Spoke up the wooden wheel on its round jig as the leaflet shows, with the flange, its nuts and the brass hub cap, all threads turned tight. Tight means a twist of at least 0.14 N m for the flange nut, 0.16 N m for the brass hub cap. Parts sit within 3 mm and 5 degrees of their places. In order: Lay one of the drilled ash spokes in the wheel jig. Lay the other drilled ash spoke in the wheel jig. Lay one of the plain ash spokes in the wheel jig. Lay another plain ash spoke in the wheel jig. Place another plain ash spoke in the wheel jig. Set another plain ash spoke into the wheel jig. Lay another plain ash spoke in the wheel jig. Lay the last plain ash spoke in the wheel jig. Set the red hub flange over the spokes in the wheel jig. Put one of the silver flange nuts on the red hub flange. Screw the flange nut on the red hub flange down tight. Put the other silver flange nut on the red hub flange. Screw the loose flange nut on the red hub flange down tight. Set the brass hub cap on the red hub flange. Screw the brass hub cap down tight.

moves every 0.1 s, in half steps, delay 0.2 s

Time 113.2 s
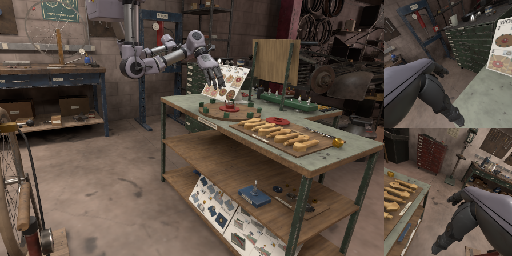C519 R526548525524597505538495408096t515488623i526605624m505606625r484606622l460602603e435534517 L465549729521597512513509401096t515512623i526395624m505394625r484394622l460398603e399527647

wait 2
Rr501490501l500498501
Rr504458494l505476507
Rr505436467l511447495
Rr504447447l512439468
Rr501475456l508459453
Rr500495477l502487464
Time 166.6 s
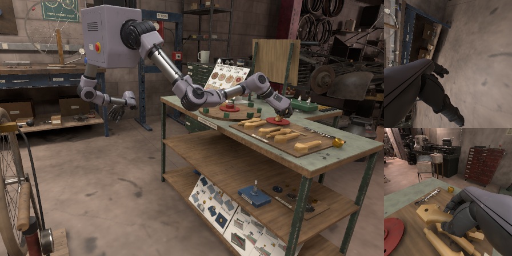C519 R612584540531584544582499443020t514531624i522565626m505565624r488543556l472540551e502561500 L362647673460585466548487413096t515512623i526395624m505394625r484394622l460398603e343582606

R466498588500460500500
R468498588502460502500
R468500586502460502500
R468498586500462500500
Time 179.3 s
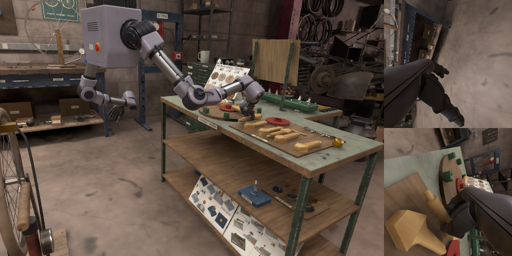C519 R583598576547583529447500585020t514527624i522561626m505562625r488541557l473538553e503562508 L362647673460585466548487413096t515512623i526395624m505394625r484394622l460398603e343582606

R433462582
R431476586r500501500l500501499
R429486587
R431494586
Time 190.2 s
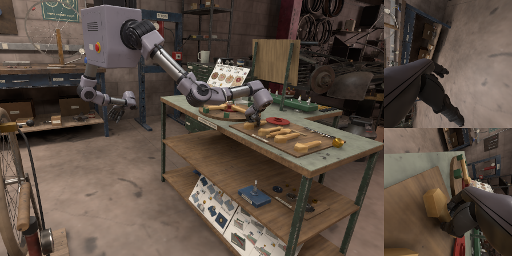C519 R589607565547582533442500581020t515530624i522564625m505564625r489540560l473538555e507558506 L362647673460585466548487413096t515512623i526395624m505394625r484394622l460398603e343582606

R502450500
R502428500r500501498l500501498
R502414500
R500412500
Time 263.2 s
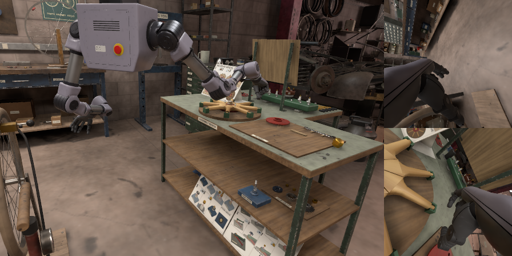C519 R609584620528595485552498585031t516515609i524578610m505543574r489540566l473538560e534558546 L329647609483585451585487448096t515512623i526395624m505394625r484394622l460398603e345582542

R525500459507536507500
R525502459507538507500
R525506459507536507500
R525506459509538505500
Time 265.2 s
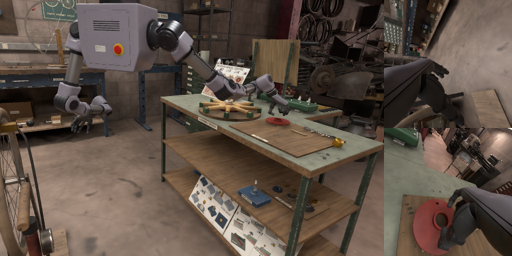C519 R627601587501600500599499489031t516515609i524578610m505543574r489540566l473538560e539556537 L329647610482585451585487448096t515512623i526395624m505394625r484394622l460398603e345582542

R500510500500502500500
R502520500
R500526500
R500526500
R500526500500500498500
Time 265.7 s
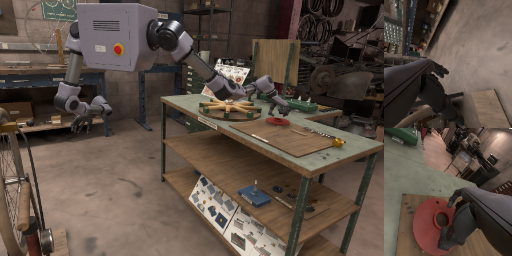C519 R628603587501600500599499488031t516515609i524578610m505543574r489540566l473538560e538556537 L329647609482585451585487448096t515512623i526395624m505394625r484394622l460398603e345582542

R500522500
R500512500
R500506500
hold
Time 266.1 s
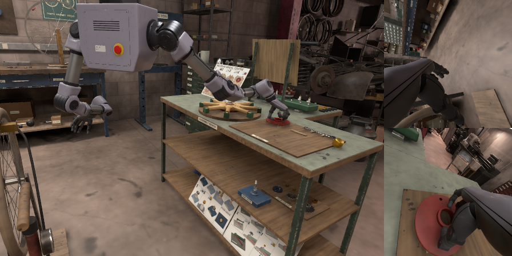C519 R628608587502600500599498489031t516515609i524578610m505543574r489540566l473538560e537557539 L329647609482585451585487448096t515512623i526395624m505394625r484394622l460398603e345582542

Ri500498499
Ri500495499
hold
Rt500501500i500499500
Rt500509499i499493498m500500498r500500498l500500498
Rt501517497i499486495m500500497r500500497
Rt502522495i499481492m500500497l500500497
Rt502520495m500500497r500500497
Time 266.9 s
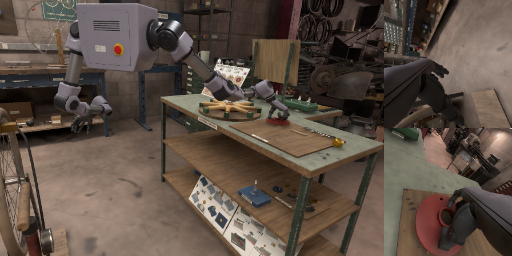C519 R628608587502600500599498489029t515515609i524576610m505543574r489540566l473538560e537557539 L329647610482585451585487448096t515512623i526395624m505394625r484394622l460398603e345582542

Rt502522494i498480492m500500497r500500497l500500498
Rm500500497l500500498
Rm500500497r500500497l500500498
R502500498m500500497l500500498
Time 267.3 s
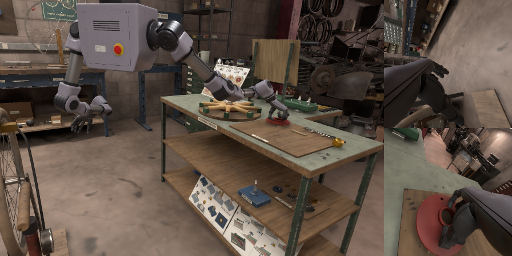C519 R627608587502600500599498488027t515518608i523575609m505544569r489540561l473538556e537557539 L329647610482585451585487448096t515512623i526395624m505394625r484394622l460398603e345582542

R500490498
R500474498t503521494m500500497r500501497l500501498
R500450500
R501428506502498500500
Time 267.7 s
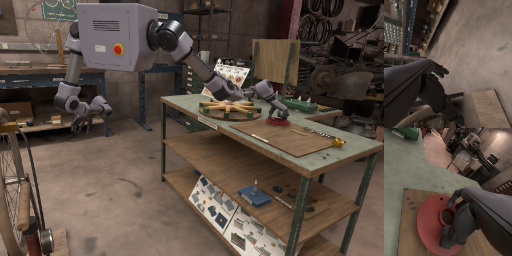C519 R627608587502600499599498488026t513518609i523575610m505544566r489540559l473538554e537557539 L328647610482585451585487448096t515512623i526395624m505394625r484394622l460398603e345582542

R488414517500486500500t505521493i498480491m500501498r500501499l500501498
R469416532500474500500
R453430544500464500500
R447452548500462500500
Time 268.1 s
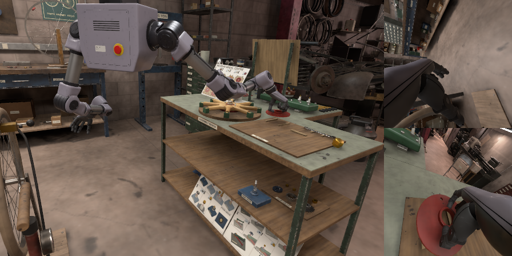C519 R625594589502600500600498494027t513518609i523574610m505544563r488542556l473539552e539556535 L329647609482585451585487448096t515512623i526395624m505394625r484394622l460398603e345582542

R444464553500458500500
R446476553500458502500
R446482553500458502500
R447486550500460502500
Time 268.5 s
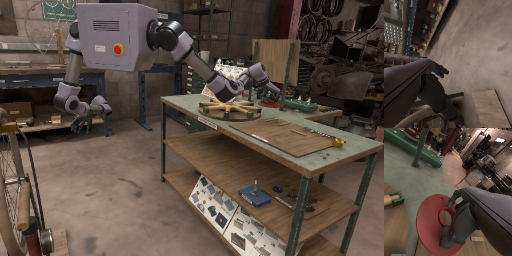C519 R614585599503600500598497522027t514518609i523574610m505545563r488542556l472539551e540557530 L328647609482585451585487448096t515512623i526395624m505394625r484394622l460398603e345582542

R447490550500460500500
R449492550502460500500
R449494548502460502500
R451494546500460502500
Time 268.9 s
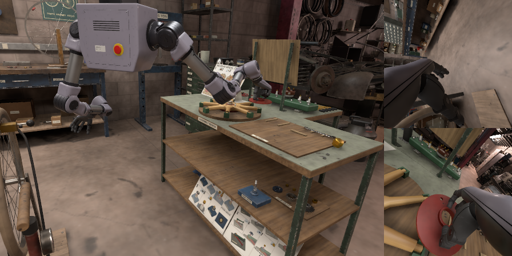C519 R603583610502600500587498549027t514518609i523574610m505545563r488542556l472539551e537559531 L328647609482585451585487448096t515512623i526395624m505394625r484394622l460398603e345582542

R449494548500458500500
R449494550500460500500
R447496550500460500500
R447496550502460500500
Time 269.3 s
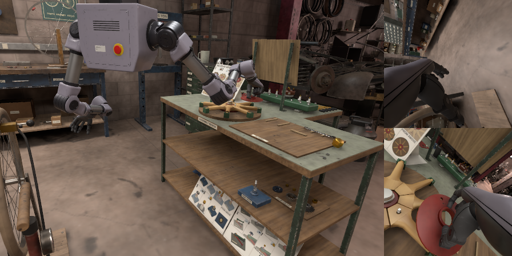C519 R592583619502600501569498572027t514518609i523574610m505545563r488542556l472539551e535561534 L328647609482585451585487448096t515512623i526395624m505394625r484394622l460398603e346582542

R447496550502460502500
R444496553500460502500
R442496555500460500500
R440496555500460500500
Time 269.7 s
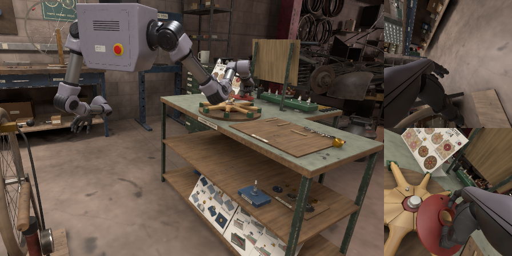C519 R581583630501600502546498589027t514518609i523574610m505545563r488542556l472539551e531563541 L328647609482585451585487448096t515512623i526395624m505394625r484394622l460398603e346582542

R440506555500460500500
R446518553500464502500t505522493r500501499l500501500
R466530534500478502500
R486532516
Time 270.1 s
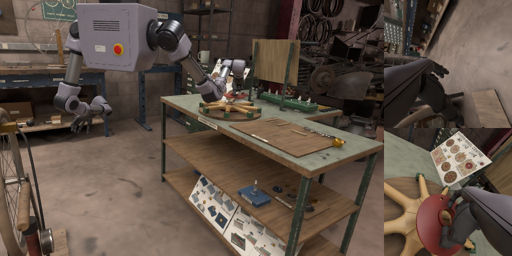C519 R568585641501600502519498598027t514518609i523574610m505545563r488542556l472539551e525564551 L329647609482585451585487448096t515512623i526395624m505394625r484394622l460398603e346582542

R498524500
hold
hold
R502494502
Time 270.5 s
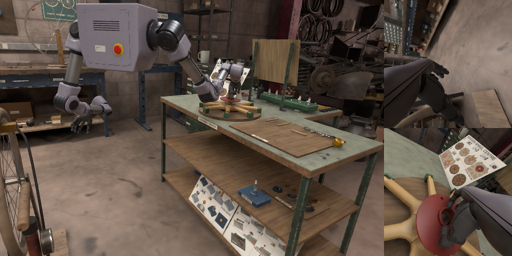C519 R565591644500600501512499599027t515518609i523574610m505545563r488543555l472540551e521565554 L329647609482585451585487448096t515512623i526395624m505394625r484394622l460398603e345582542

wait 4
R502496502
R502494502
R502494502
hold
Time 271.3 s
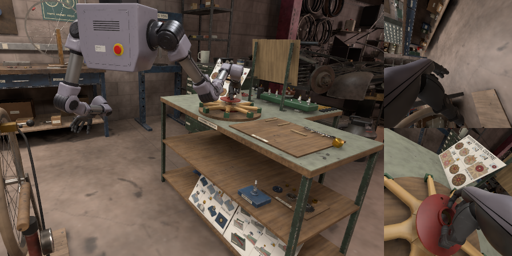C519 R565591644500600502512498599027t515518609i523574610m505545563r488543555l472540551e521565554 L328647609482585451585487448096t515512623i526395624m505394625r484394622l460398603e345582542

hold
R500500502499498494500
R500506502499498490500
R500514502
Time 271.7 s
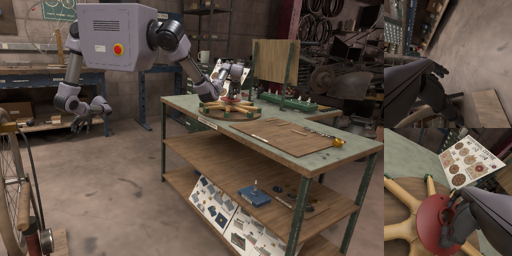C519 R565591644500600502512498599027t515518609i523574610m505545563r488543555l472540551e521565554 L328647609482585451585487448096t515512623i526395624m505394625r484394622l460398603e345582542

R500516502
R502518502
R502518502
R500518500
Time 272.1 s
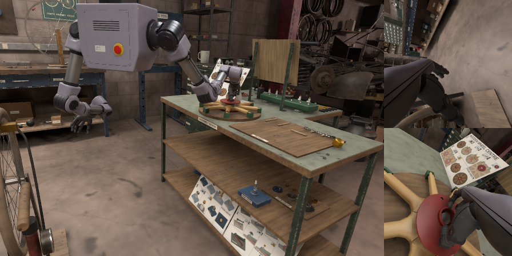C519 R565594644504600501512498599027t515518609i523574610m505545563r488543555l472540551e519566554 L328647609482585451585487448096t515512623i526395624m505394625r484394622l460398603e345582542

R500518500
R500516502
hold
hold
